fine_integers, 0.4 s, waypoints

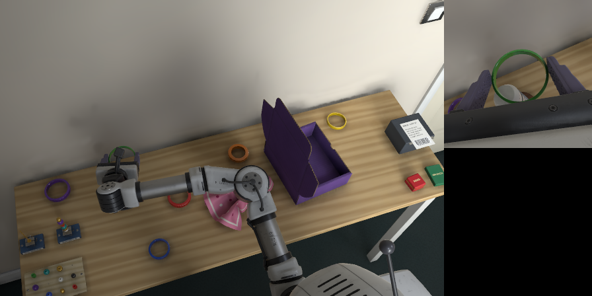R 830 339 223, 84 -17 -51, -20 -98 -1, 82. Base. Camera 77 261 1359, 52 -17 -84, -28 -96 2
83001,33910,22266,26413,-2713,15012,8226,0,0,0

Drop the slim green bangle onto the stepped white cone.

81840,37769,21245,26481,-2551,15123,7000,-3,-1,0
